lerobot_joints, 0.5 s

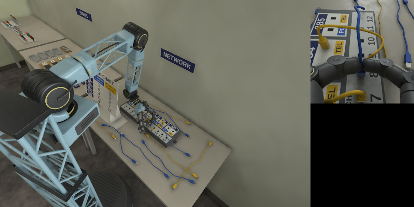R joints 13 78 11 104 99 -69 93, 508 -250 79, -31 -80 -52, -93 36 0, 0, tips 0 -13 156, 30 96 176, 0 9 158, -30 95 177. Torso joints 771. Base. Camera -250 -558 1050, 68 26 -69, 41 -91 6
{"j1.pos": 13.2, "j2.pos": 77.8, "j3.pos": 10.8, "j4.pos": 103.7, "j5.pos": 98.8, "j6.pos": -69.0, "j7.pos": 93.5, "grip.pos": 0, "thumb_x.pos": 0.0, "thumb_y.pos": -12.9, "thumb_z.pos": 156.2, "index_x.pos": 30.3, "index_y.pos": 96.0, "index_z.pos": 176.0, "middle_x.pos": 0.0, "middle_y.pos": 9.1, "middle_z.pos": 158.4, "ring_x.pos": -30.3, "ring_y.pos": 94.7, "ring_z.pos": 176.6, "t1.pos": 771.2, "forward.pos": 0.0, "left.pos": 0.0, "turn_left.pos": 0.0}

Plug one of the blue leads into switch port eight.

{"j1.pos": 13.1, "j2.pos": 77.5, "j3.pos": 10.8, "j4.pos": 103.9, "j5.pos": 99.2, "j6.pos": -69.3, "j7.pos": 93.1, "grip.pos": 0, "thumb_x.pos": 0.0, "thumb_y.pos": -2.1, "thumb_z.pos": 151.3, "index_x.pos": 30.3, "index_y.pos": 94.0, "index_z.pos": 176.0, "middle_x.pos": 0.0, "middle_y.pos": -10.1, "middle_z.pos": 148.2, "ring_x.pos": -30.3, "ring_y.pos": 94.6, "ring_z.pos": 176.7, "t1.pos": 770.5, "forward.pos": 0.0, "left.pos": 0.0, "turn_left.pos": 0.0}
